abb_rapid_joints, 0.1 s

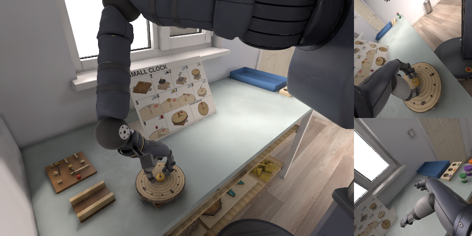R joints -25 32 16 133 66 -38 53, 435 -222 262, 36 88 -30, 92 -39 -3, 96, tips 15 -12 123, 21 106 124, 4 106 125, -13 107 122, -28 104 102. L joints 100 51 136 114 -98 -68 149, 123 434 61, 0 -1 -100, -56 83 -1, 33, tips 15 -23 124, 24 -71 125, 6 -70 125, -10 -41 65, -21 -39 59. Torso joints 741. Base. Camera -274 444 497, 84 -13 -52, -15 -99 0
T_ROB_R: MoveAbsJ [-24.8,32.1,16.2,132.9,66.1,-38.3,53.2], vmax, fine, tool0;
T_ROB_R: g_MoveTo 96.0;
T_ROB_R: Set_thumb [14.9,-12.0,123.1];
T_ROB_R: Set_index [21.1,105.6,124.2];
T_ROB_R: Set_middle [3.9,106.3,125.3];
T_ROB_R: Set_ring [-12.5,106.7,121.6];
T_ROB_R: Set_little [-28.1,104.4,102.2];
T_ROB_L: MoveAbsJ [99.7,51.3,136.3,114.4,-98.2,-68.2,149.1], vmax, fine, tool0;
T_ROB_L: g_MoveTo 32.8;
T_ROB_L: Set_thumb [15.0,-22.8,123.9];
T_ROB_L: Set_index [24.1,-70.8,125.4];
T_ROB_L: Set_middle [5.8,-70.2,125.0];
T_ROB_L: Set_ring [-9.6,-41.3,64.7];
T_ROB_L: Set_little [-21.1,-38.8,59.1];
Set_torso [741.4];
Set_base [0.0,0.0,0.0];

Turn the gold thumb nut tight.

T_ROB_R: MoveAbsJ [-24.9,32.0,16.1,132.7,66.1,-38.1,52.9], vmax, fine, tool0;
T_ROB_L: MoveAbsJ [103.4,59.8,135.6,119.7,-84.5,-70.1,154.6], vmax, fine, tool0;
T_ROB_L: g_MoveTo 28.0;
T_ROB_L: Set_thumb [15.0,-25.8,123.9];
T_ROB_L: Set_index [24.1,-66.8,125.4];
T_ROB_L: Set_middle [5.8,-66.2,125.0];
T_ROB_L: Set_ring [-9.7,-40.5,65.4];
T_ROB_L: Set_little [-21.0,-39.1,58.4];
Set_torso [742.7];
